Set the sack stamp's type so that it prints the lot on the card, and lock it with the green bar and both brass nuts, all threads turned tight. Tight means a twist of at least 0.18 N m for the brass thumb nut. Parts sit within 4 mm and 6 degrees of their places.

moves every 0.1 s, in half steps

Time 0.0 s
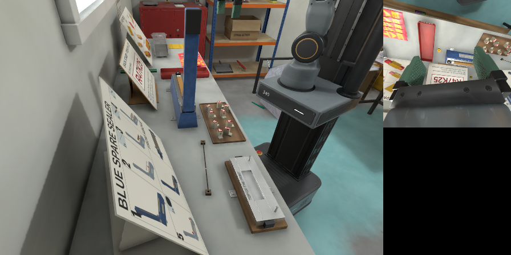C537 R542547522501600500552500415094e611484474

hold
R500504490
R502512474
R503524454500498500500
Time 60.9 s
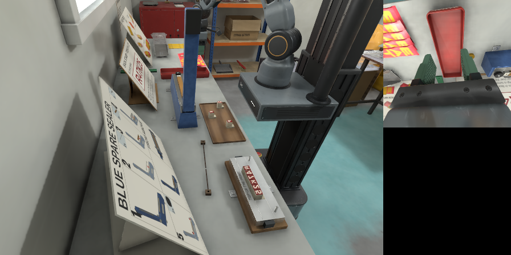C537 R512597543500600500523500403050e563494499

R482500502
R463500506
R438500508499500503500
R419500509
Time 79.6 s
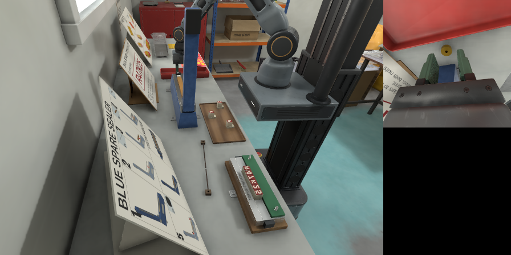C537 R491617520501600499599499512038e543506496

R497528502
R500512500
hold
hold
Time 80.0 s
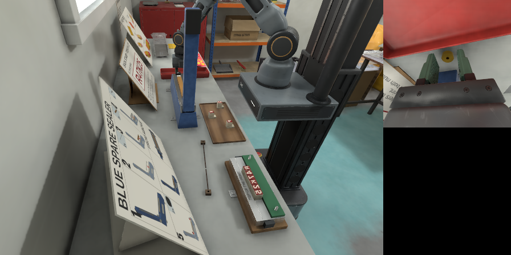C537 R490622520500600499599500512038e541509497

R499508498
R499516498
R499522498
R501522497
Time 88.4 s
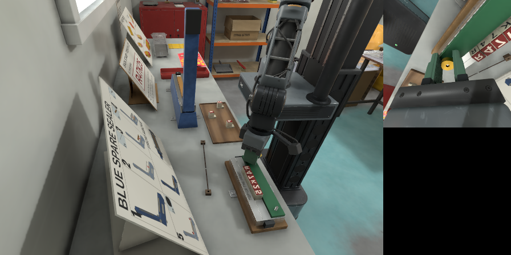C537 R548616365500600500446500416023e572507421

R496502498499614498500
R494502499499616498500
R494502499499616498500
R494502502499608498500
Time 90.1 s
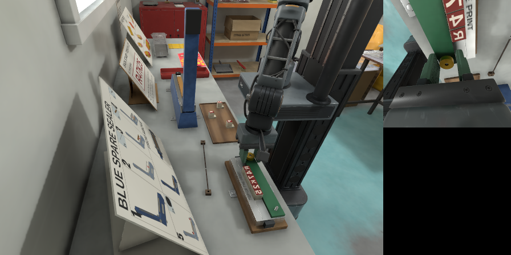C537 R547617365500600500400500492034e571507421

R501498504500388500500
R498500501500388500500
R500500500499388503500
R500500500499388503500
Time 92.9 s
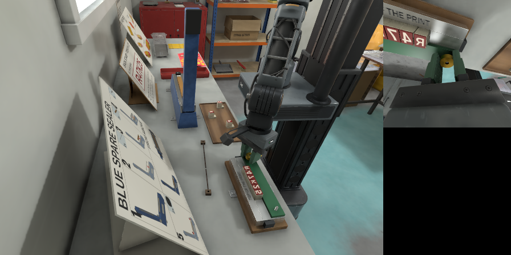C537 R547616366500600500441500581023e571507422

R498498501500508500500
R498498501500548500500
R498498501500590500500
R498498501500608500500
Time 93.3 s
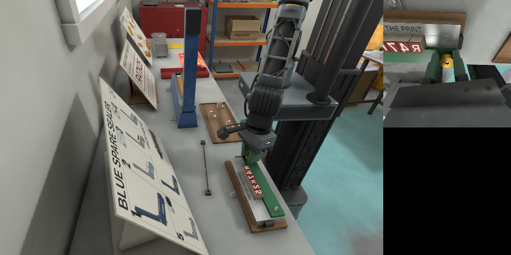C537 R547616366500600500472500596023e571507422

R498498501500612500500
R498498501499612498500
R498498501499614498500
R498498501499612498500
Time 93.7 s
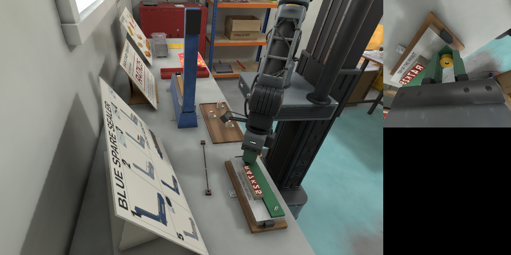C537 R547616366500600500543500590023e571507422

R499498503501616497500
R499498503501614497500
R499498503502614499500
R499498503502614499500
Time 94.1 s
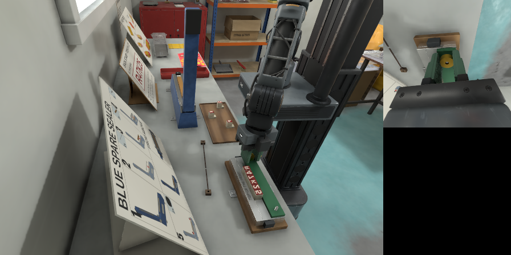C537 R547616366500600500599500517023e571507422

R499498503499614498500
R499498503499612498500
R499498503501614497500
R499498503501614497500
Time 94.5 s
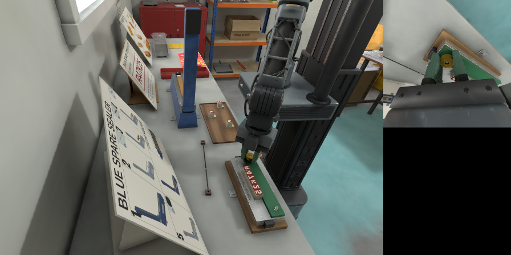C537 R547616366499600500578500437023e571507422

R499498503499612498500
R501498502499612498500
R501498502499616498500
R501498502499614498500
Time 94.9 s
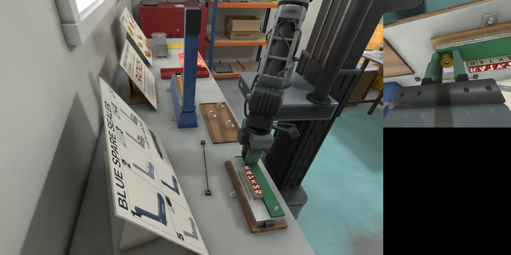C537 R547617366499600500504500400023e571507421

R501498502498612497500
R501498502498612497500
R501498502499612498500
R501498502500610500500
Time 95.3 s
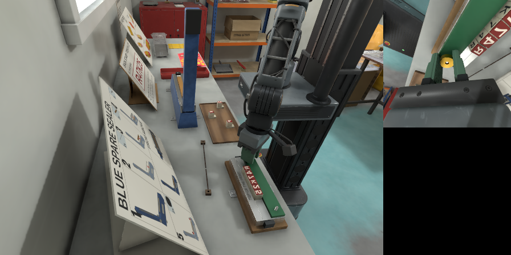C537 R547617366500600500428500431023e571507422

R500500500499612498500
R500498500499614498500
R500498500499606498500
R500498500500564500500
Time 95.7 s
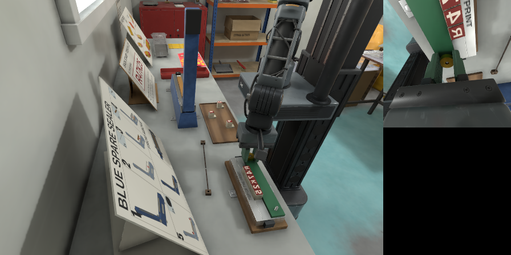C537 R547617366500600500400500506023e571507422

R500498500500522500500
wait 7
R500496500500500500511
hold
hold
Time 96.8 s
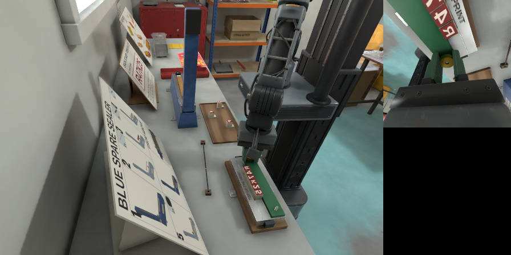C537 R547617366500600500401500516023e571507422

hold
hold
hold
R498502501500476500500
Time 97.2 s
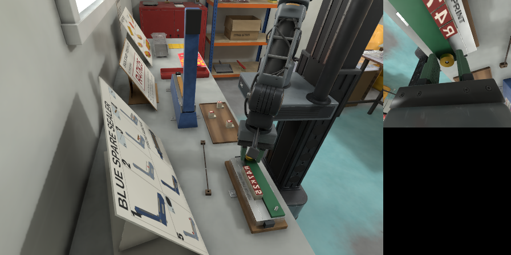C537 R547616366500600500401500516034e571507422

R498502501500430500500
R500500500500400500500
R500500500500390500500
R501500502501388502500
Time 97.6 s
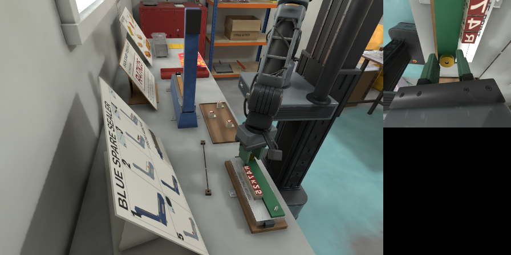C537 R547616366500600499412500453034e571507422

R501500502501386502500
R500500500500390500500
R500500500500390500500
R500500500500390500500
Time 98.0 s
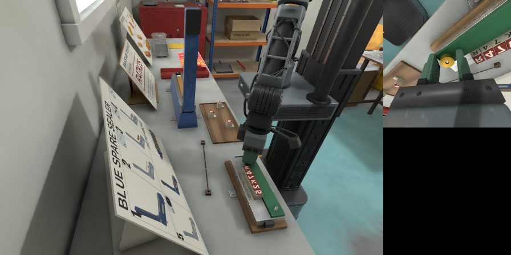C537 R547616366500600500477500403034e571507422

R500498500499386503500
R498500501499388503500
R500500500500388500500
R500500500500390500500
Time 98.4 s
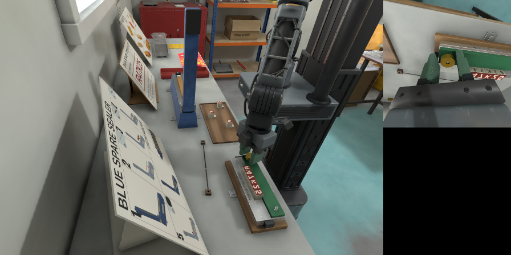C537 R547616366500600500558500419034e571507422

R500500500501388502500
R500500500501388502500
R500500500500390500500
R500500500500390500500
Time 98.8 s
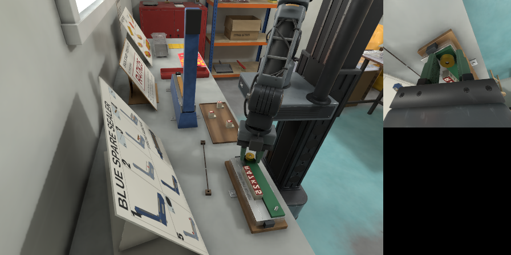C537 R547616366500600500599500489034e571507422

R500498500498388501500
R500498500499386503500
R499500503501388502500
R501500502501388502500
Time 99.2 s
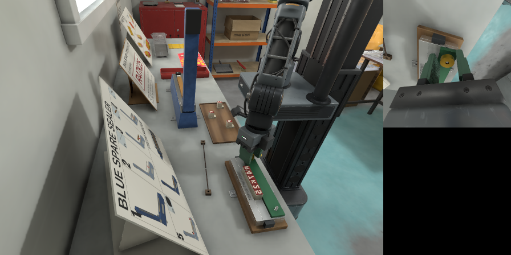C537 R547616366500600500574500568034e571507422

R500500500500388500500
R500500500500388500500
R500500500498390501500
R500500500498388501500
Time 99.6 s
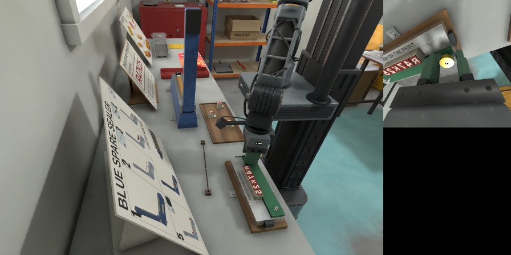C537 R547616366500600500499500600034e571507422

R500500500501386502500
R500500500501412502466
R500500500500456500500
hold
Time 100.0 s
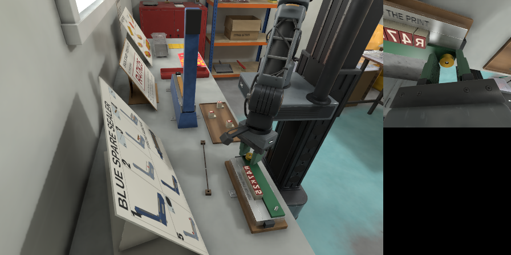C537 R547616366500600500441500581034e571507422

hold
hold
hold
hold
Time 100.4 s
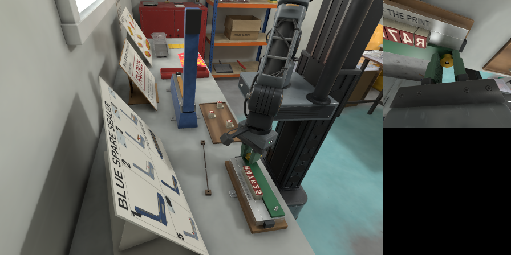C537 R547616366500600500441500581023e571507422

hold
R498500501500526500500
R498500501500570500500
R498500501500600500500
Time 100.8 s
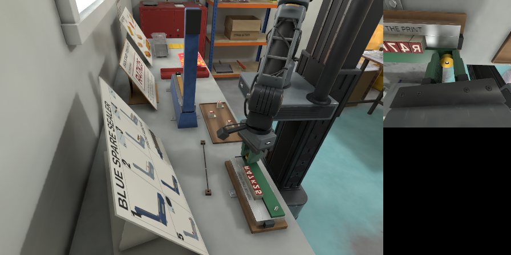C537 R547616366500600500472500596023e571507422

R498500501500612500500
R498500501499614498500
R498500501499614498500
R498500501499612498500
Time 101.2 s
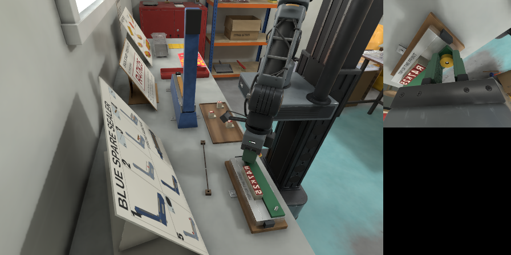C537 R547616366500600500553500585023e571507422

R498500501499612498500
R499500503499612498500
R499500503501614497500
R499500503501612497500
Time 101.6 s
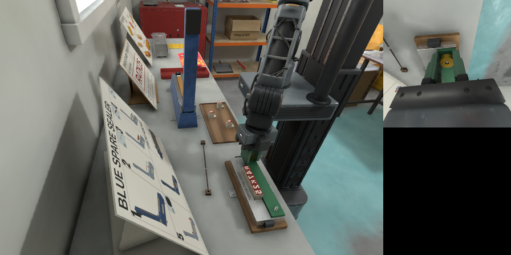C537 R547616366500600499599500516023e571507422

R499500503502612499500
R498500501501612497500
R498500501501614497500
R498500501501614497500
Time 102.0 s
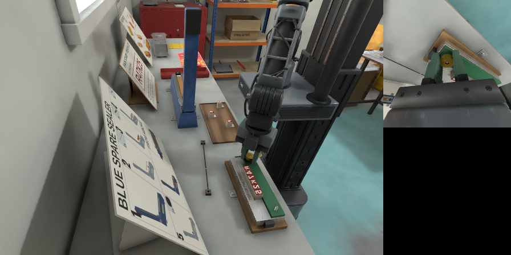C537 R547616366500600500584500445023e571507422

R498498501499612498500
R498498501499614498500
R498498501499612498500
R498498501499612498500
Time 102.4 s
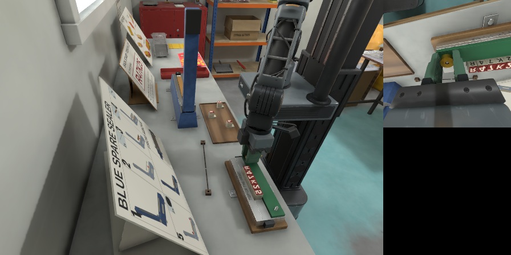C537 R547616366500600500505500400023e571507422

R498500501499614498500
R498500501499614498500
R498498501499614498500
R498498501499614498500
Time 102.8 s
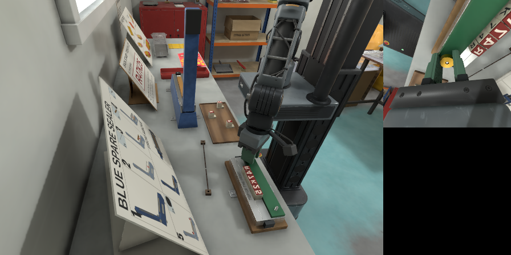C537 R547616366500600500428500430023e571507422

R498498501499614498500
R498500501500614500500
R498500501502612499500
R498500501501586497500
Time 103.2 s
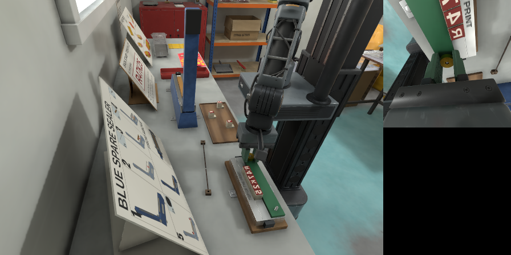C537 R547617366500600500400500505023e571507422

R498498501499542498500
R498498501500512500500
hold
hold
R498498501500500500511
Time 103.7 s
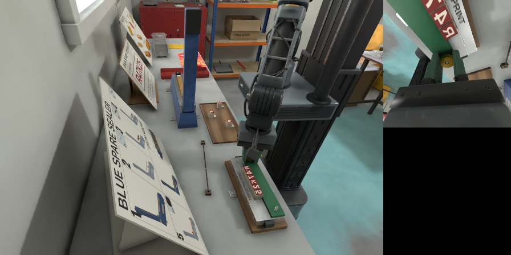C537 R547617366500600500401500516023e571507422

hold
hold
hold
hold
hold
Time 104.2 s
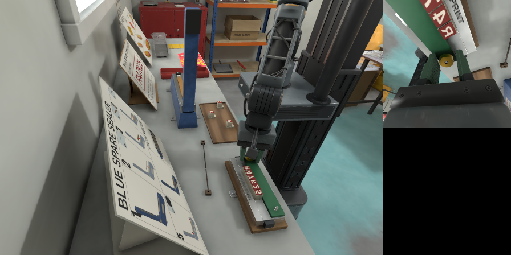C537 R547616366500600500401500517034e571507422

R501500502500474500500
R501500502500430500500
R500500500500400500500
R499500498499388503500
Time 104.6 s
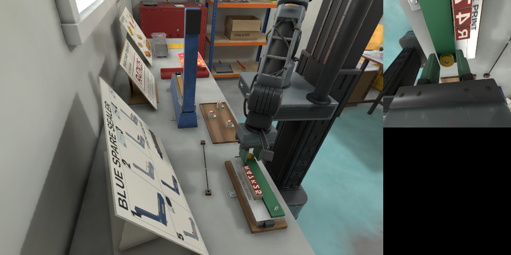C537 R547616366500600500404500472034e571507422

R500500500499388503500
R501500502500386500500
R500500500500388500500
R499500498500390500500
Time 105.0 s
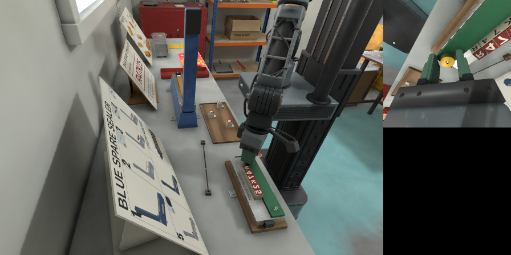C537 R547616366500600500449500414034e571507422

R500500500501388502500
R500500500501388502500
R500500500500388500500
R500500500500388500500
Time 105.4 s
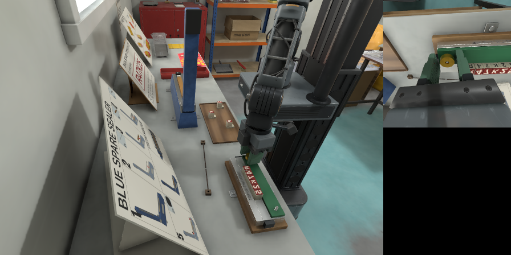C537 R547616366500600500540500408034e571507422

R501500502498388501500
R501500502498388501500
R500498500501390502500
R499500498501390502500
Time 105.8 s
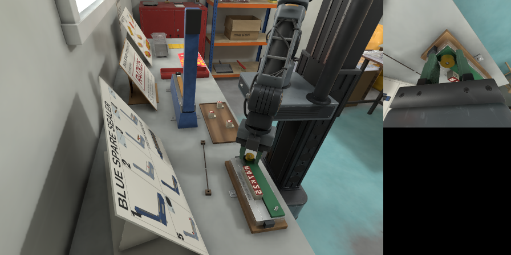C537 R547616366500600500595500469034e571507422

R500500500501388502500
R498500501500388500500
R500500500500388500500
R500500500498388501500
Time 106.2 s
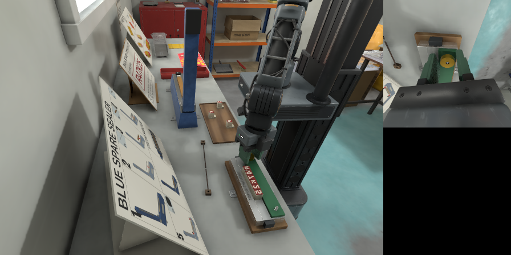C537 R547616366500600500587500550034e571507422

R501500502498386501500
R500498500501388502500
R500500500501388502500
R500500500498388501500
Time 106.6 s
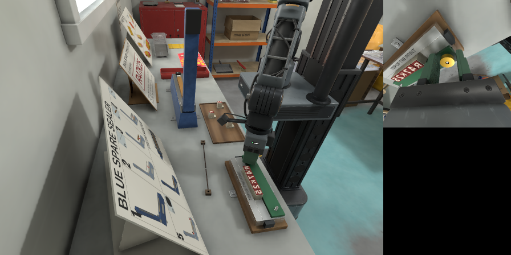C537 R547616366500600500519500598034e571507422

R498500501498390501500
R500498500501388502500
R500500500501414502466
R500500500500460500500
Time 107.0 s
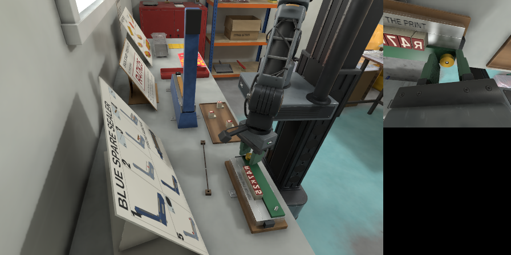C537 R547616366500600500445500584034e571507422

hold
hold
R500500500500500500500
hold
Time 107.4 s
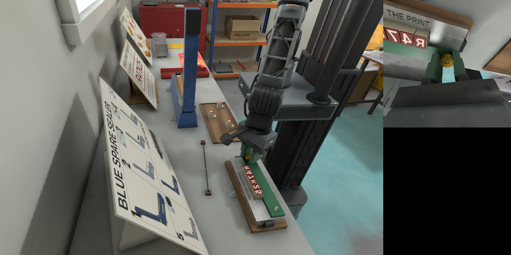C537 R547616366500600500442500581023e571507422

R499500503500524500500
R499500503500570500500
R499500503499602498500
R499500503499614498500
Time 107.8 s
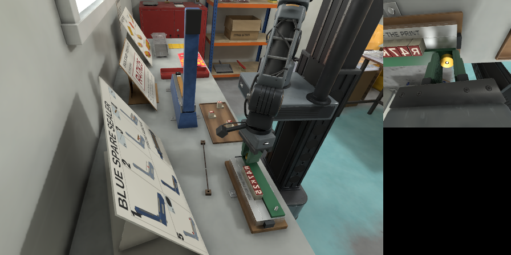C537 R547616366500600500472500596023e571507422

R501500502499612498500
R501500502499614498500
R501500502499614498500
R498500501501614497500
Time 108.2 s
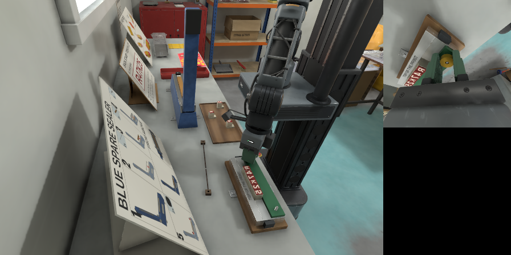C537 R547616366500600499561501579023e571507422

R498500501501614497500
R498500501501612497500
R498500501500612500500
R498500501500612500500
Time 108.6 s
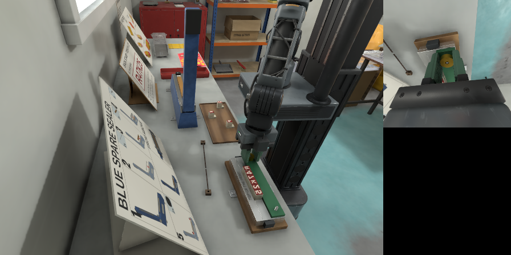C537 R547616366500600500599500516023e571507422

R498500501501612497500
R498500501501612497500
R498500501499612498500
R498500501499612498500
